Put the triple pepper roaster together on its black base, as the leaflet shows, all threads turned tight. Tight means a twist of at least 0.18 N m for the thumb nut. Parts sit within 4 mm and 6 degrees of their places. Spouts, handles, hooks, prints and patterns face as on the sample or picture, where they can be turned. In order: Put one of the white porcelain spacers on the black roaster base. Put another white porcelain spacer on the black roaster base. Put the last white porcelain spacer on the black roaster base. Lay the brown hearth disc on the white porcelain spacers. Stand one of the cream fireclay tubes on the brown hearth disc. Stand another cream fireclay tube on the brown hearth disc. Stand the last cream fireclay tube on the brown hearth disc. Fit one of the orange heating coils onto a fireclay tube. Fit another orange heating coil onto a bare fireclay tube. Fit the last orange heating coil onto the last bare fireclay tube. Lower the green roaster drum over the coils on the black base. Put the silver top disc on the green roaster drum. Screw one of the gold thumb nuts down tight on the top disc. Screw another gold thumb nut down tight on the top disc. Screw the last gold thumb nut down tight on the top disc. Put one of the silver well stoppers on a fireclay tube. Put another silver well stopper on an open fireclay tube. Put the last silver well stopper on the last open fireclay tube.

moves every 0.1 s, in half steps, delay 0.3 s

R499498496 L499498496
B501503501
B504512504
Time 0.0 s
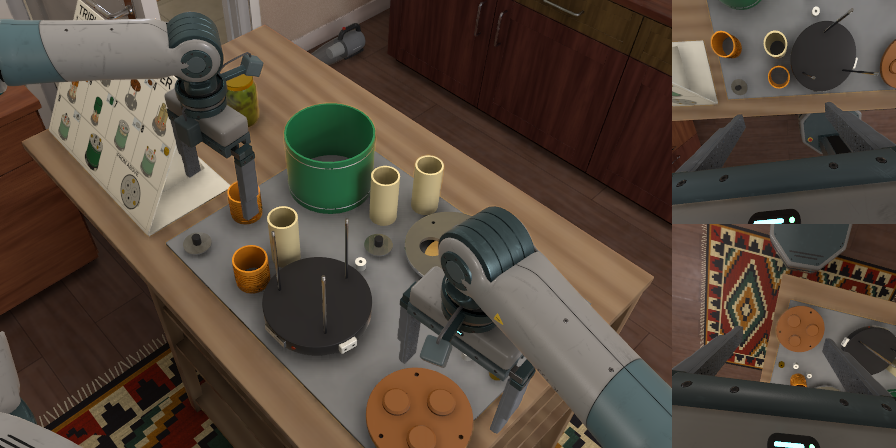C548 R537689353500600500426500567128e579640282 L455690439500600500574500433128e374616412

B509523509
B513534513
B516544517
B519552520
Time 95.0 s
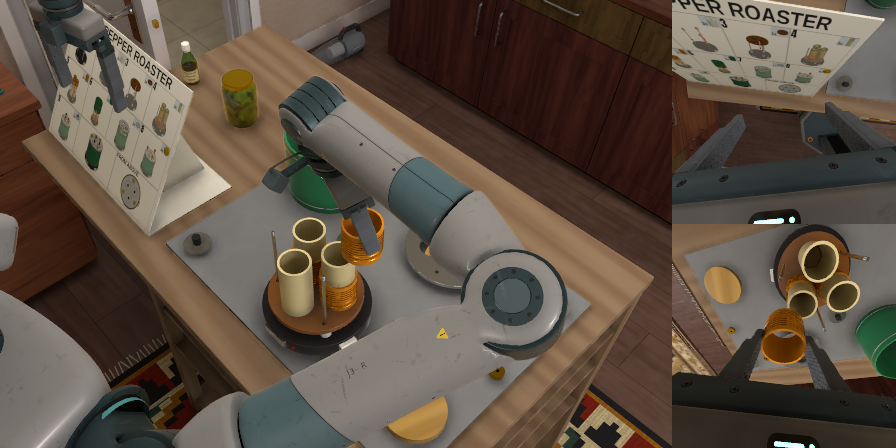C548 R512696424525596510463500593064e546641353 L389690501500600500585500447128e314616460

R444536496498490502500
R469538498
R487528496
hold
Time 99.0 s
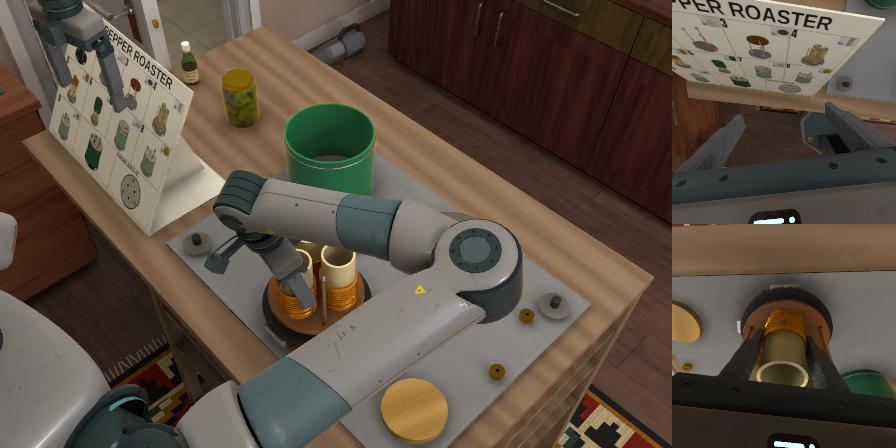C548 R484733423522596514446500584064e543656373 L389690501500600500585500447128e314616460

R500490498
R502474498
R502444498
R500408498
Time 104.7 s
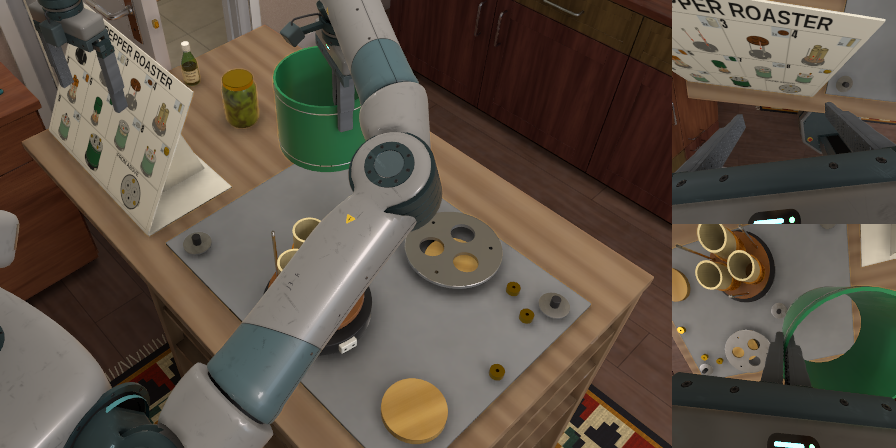C548 R504684472501600499464502593004e519641394 L389690501500600500585500447128e314616460

R499484345503486504500e571486370
R499490345503486504500e567502373
R499492347503486504500e562510376
R499498358505488503500e555516382
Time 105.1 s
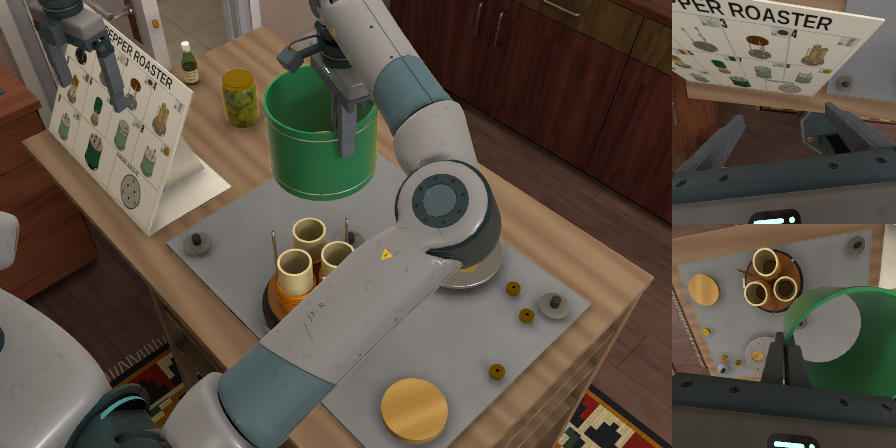C548 R504678447502600499455502589004e531632373 L389690501500600500585500447128e314616460

R498502372505490503500e545518396
R498506405503492504500e534520420
R498510437e524518446
R496506468e515514471
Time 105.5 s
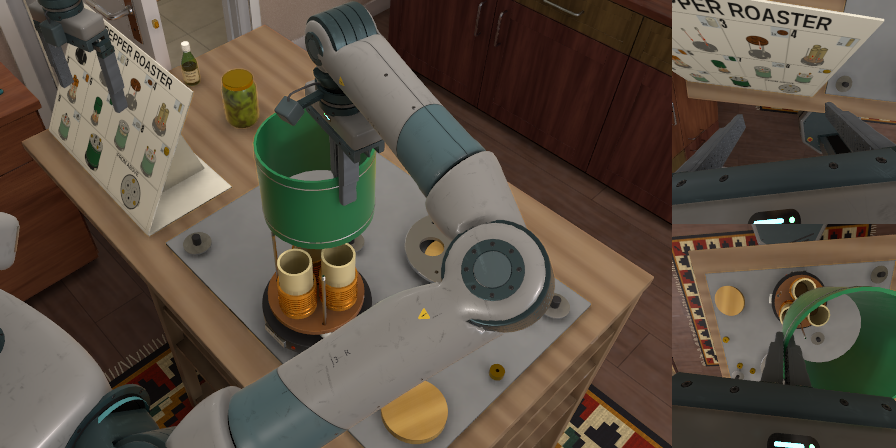C548 R504678422502600499448502585004e542632352 L389690501500600500585500447128e314616460

Re509510484
hold
R498494498507500505500
hold
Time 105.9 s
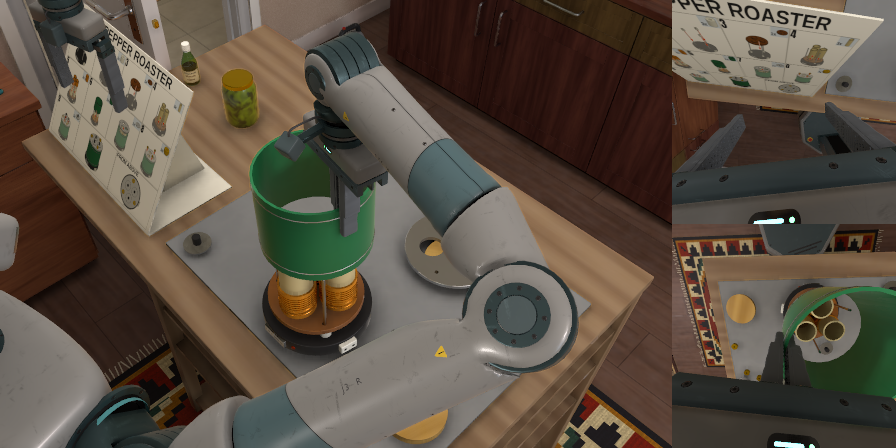C548 R504680411502600498446502584004e546634342 L389690501500600500585500447128e314616460

R498494498507500505500
R498494498
R498496498507500503500
R496498499507500503500
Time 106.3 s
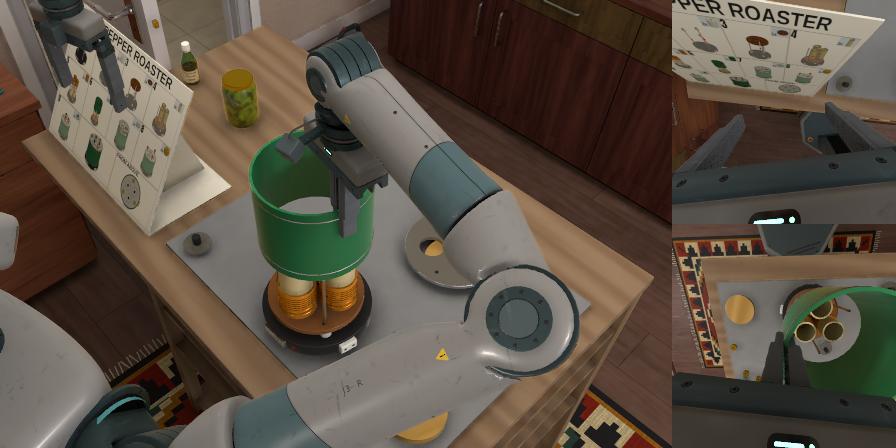C548 R504680411501600499446501584004e546634341 L389690501500600500585500447128e314616460

R493502497507500505500
R493504495
R495516497
R496534499
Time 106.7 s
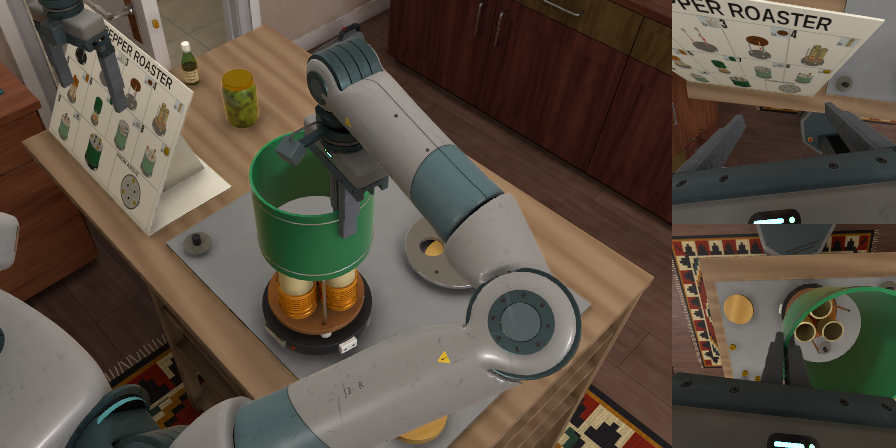C548 R504681411500600501446500584004e547635340 L389690501500600500585500447128e314616460

R496556499e511526502
R498574498505500503500e514534499
R498584498e516540499
R499588496e516546501
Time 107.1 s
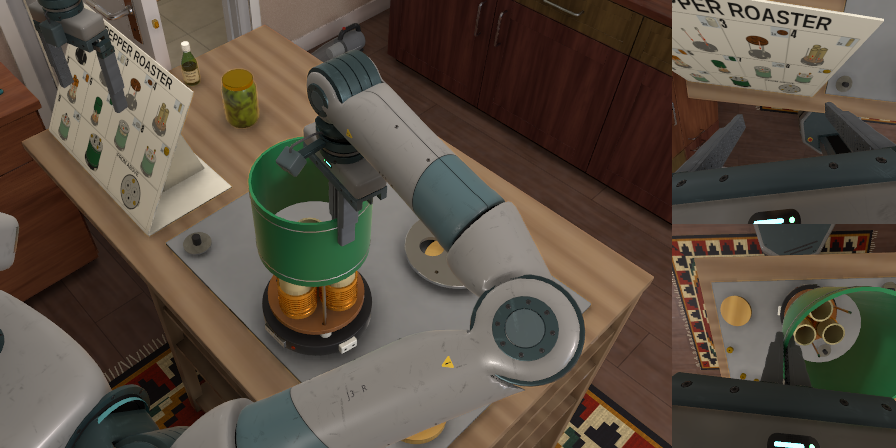C548 R503686411500600501446499584004e548637340 L389690501500600500585500447128e314616460

R497588496e517548503
R497588496e515548505
R498580498e513544504
R498562498
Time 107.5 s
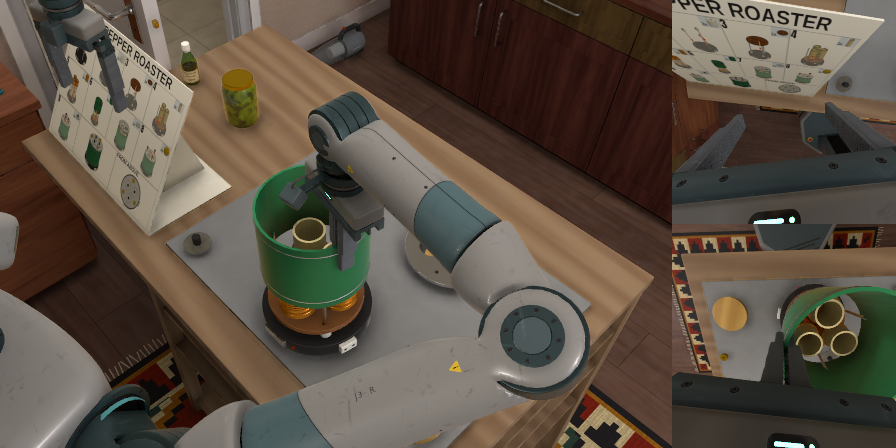C548 R504701411500600501446499584004e550643340 L389690501500600500585500447128e314616460

R498544498
R498530498
R498526498
R498528498
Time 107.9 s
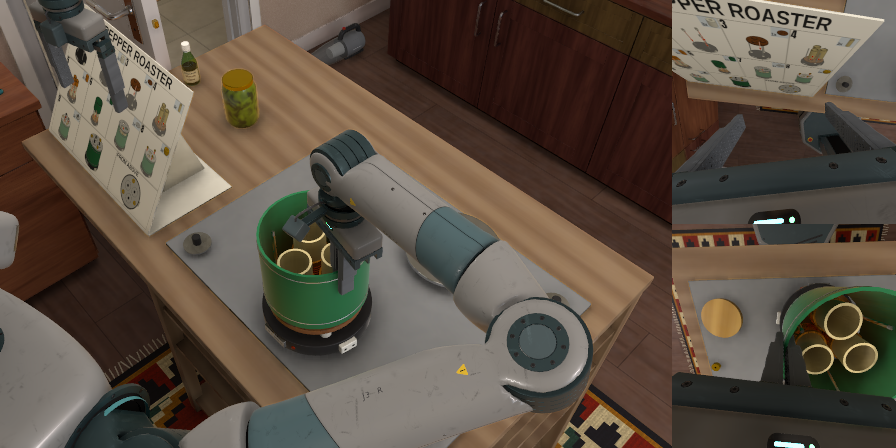C548 R504714411500600501446499584004e553650341 L389690501500600500585500447128e314616460

R498528498
R498524498
R498514498
hold
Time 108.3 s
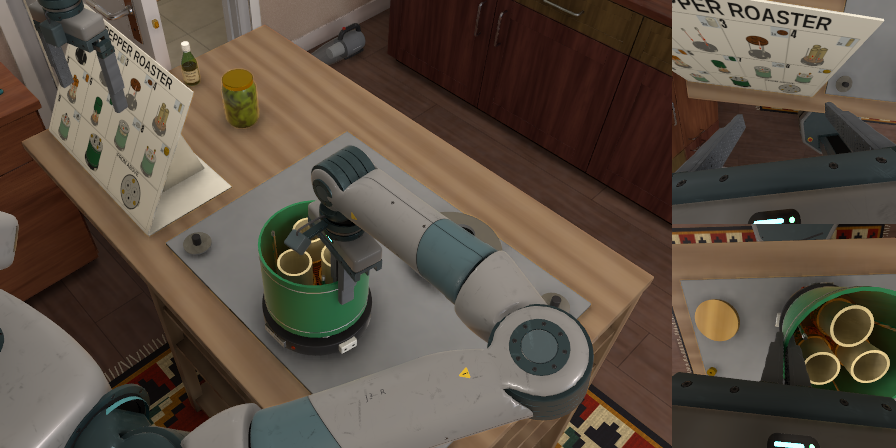C548 R504722411499600501446499584004e554654341 L389690501500600500585500447128e314616460

hold
hold
R498494500
hold
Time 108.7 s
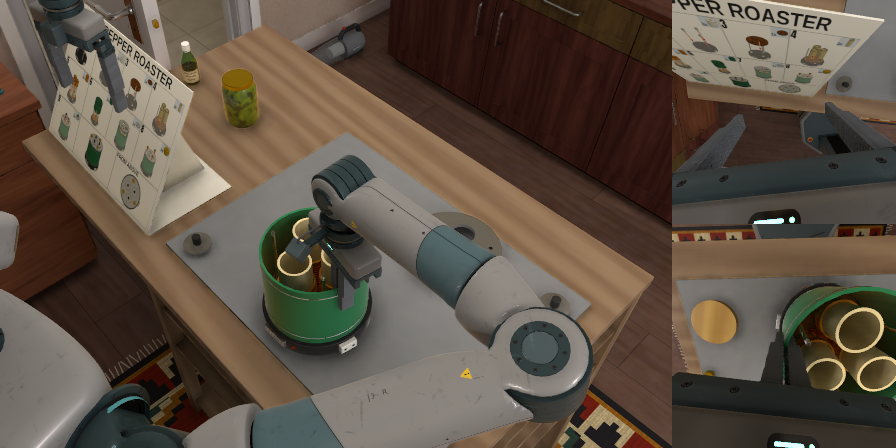C548 R504725411499600501446499584004e555656342 L389690501500600500585500447128e314616460

R496494503
hold
hold
R496494501
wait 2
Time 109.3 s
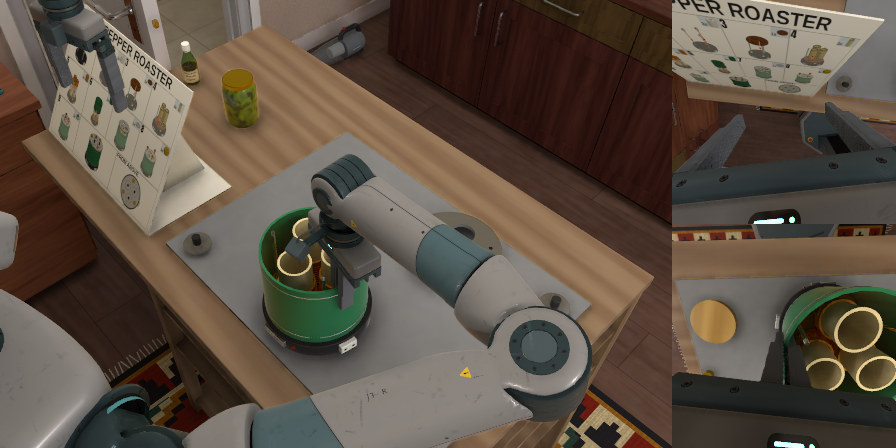C548 R503725411499600501446499584004e555656342 L389690501500600500585500447128e314616460

hold
R498500498500500500511
hold
R498500498
R500500498502500502500
R500492498
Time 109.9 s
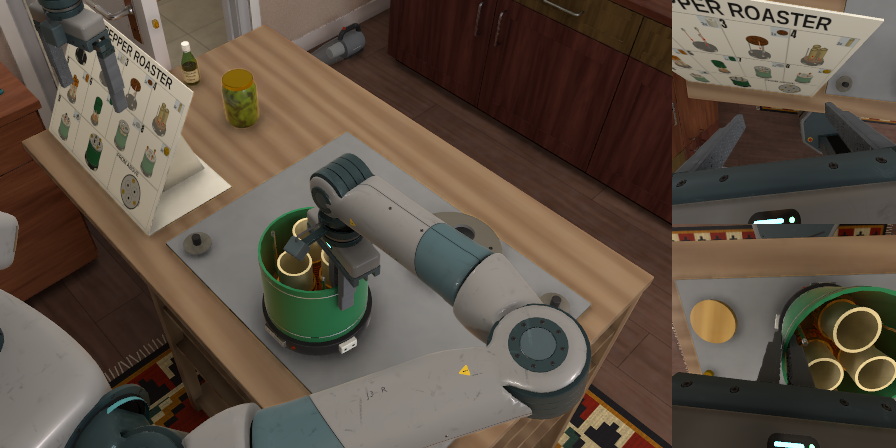C548 R503725411500600501446500584015e554656343 L389690501500600500585500447128e314616460

R500476498
R500452498
R498426498e489462494
R505418503500502500500e487458496
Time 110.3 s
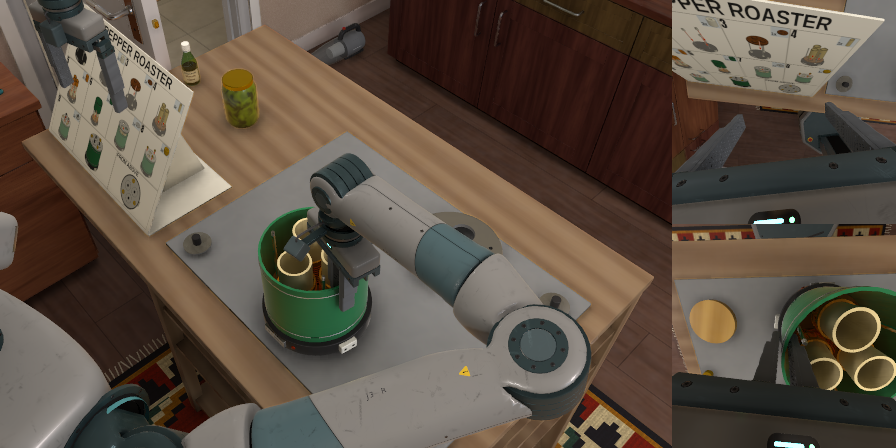C548 R503724411499600501446499584015e555656343 L389690501500600500585500447128e314616460

R517428515500504500500
R543450534500510500500
R571472562500518500500
R595490581498526500500e493506538
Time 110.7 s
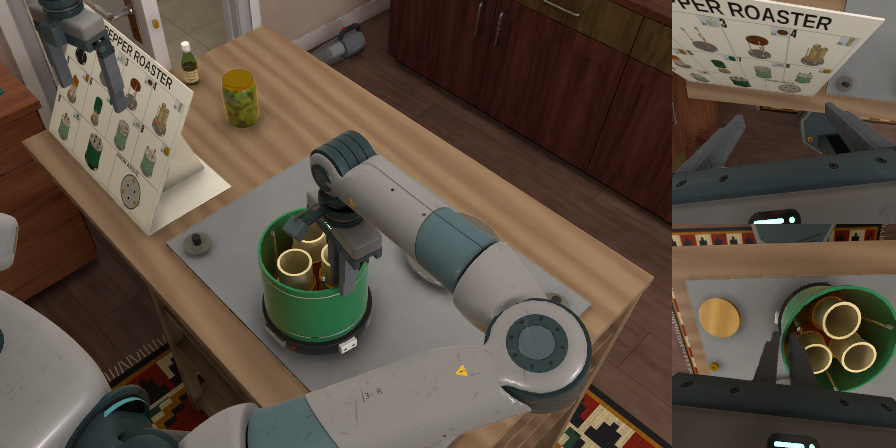C548 R504713412499600502446498584015e553651341 L389690501500600500585500447128e314616460

R608504593500532498500e491508549
R615514598500536498500e488510555
R617520598500538498500
R617528598500538498500
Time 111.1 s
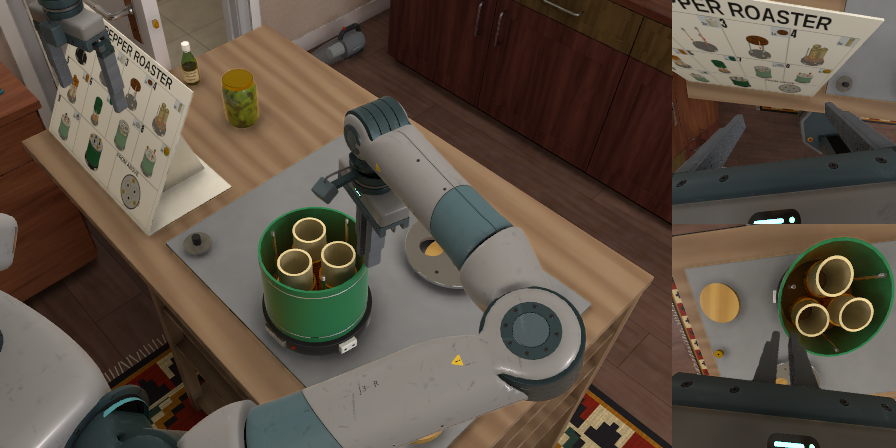C548 R516708423499600501456499590015e552649344 L389690501500600500585500447128e314616460

R617534598501538496500
R612548597501536496500
R608562593501534496500
R598580585502530498500
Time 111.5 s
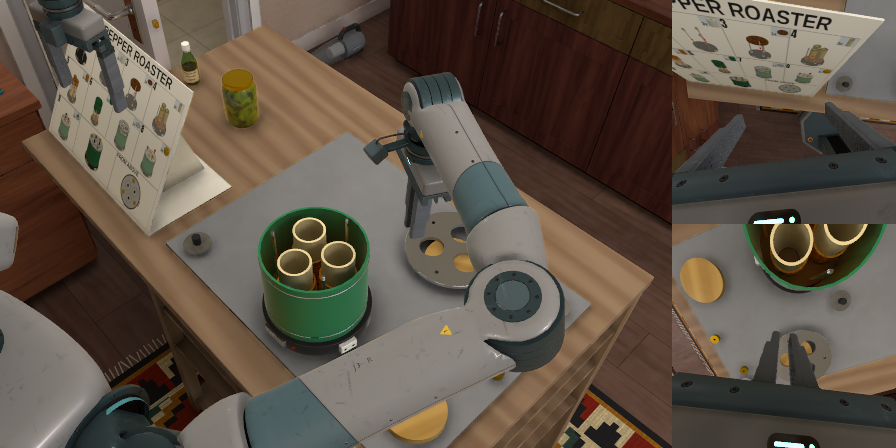C548 R536712440498600500477500597015e550652354 L389690501500600500585500447128e314616460

R588600575501526496500
R571614560501518496500e470570577
R553624541501512496500e476568564
R533612524
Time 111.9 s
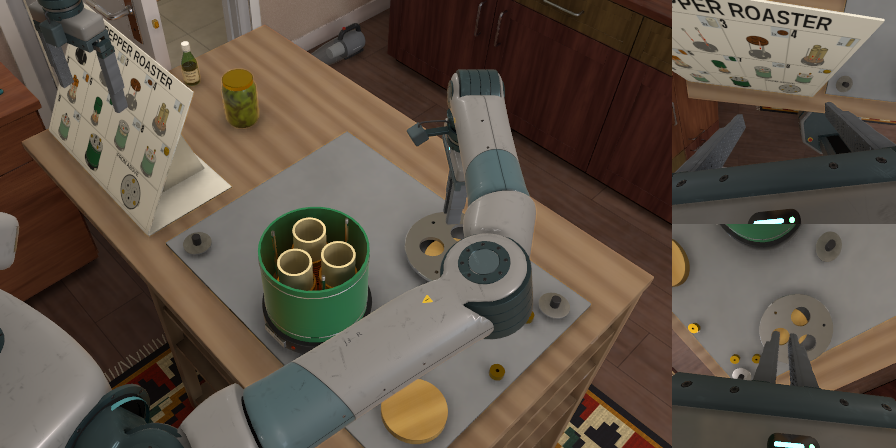C548 R554723456499600499496501600015e546659370 L389690501500600500585500447128e314616460

R516588511502504498500
R507554505
R502526500
hold
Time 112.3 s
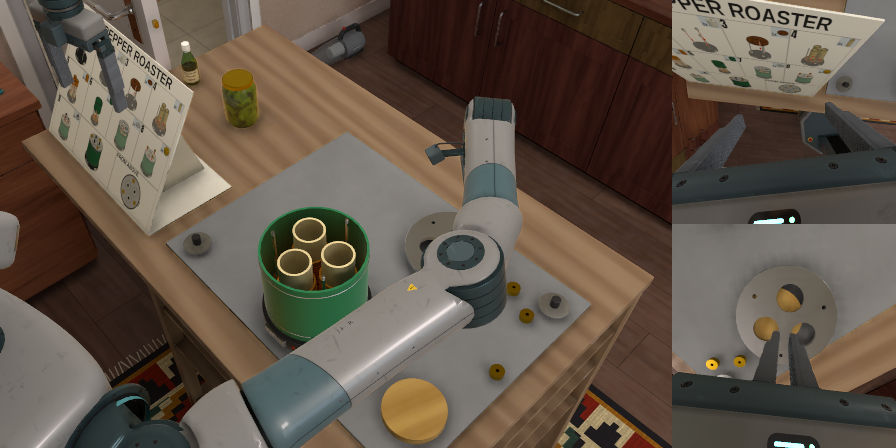C548 R562743463499600499504501600015e542670380 L389690501500600500585500447128e314616460

hold
hold
hold
hold
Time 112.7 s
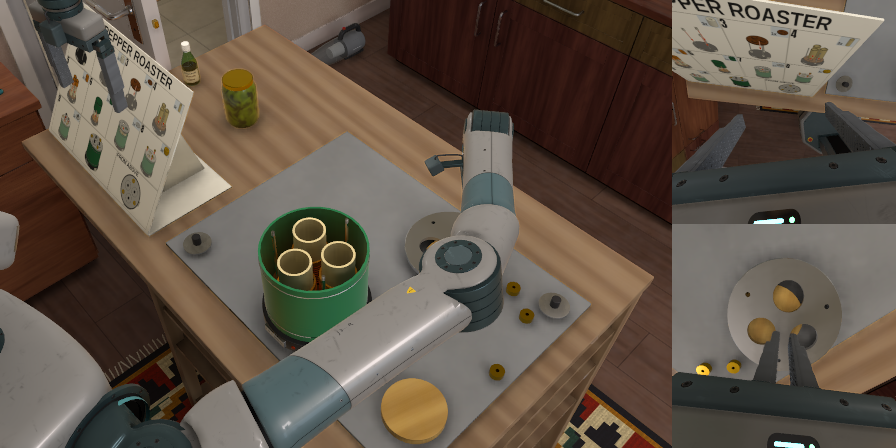C548 R563748464500600500504500600015e541673381 L389690501500600500585500447128e314616460

R499498496
R499498494
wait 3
R500498498500500500528
hold
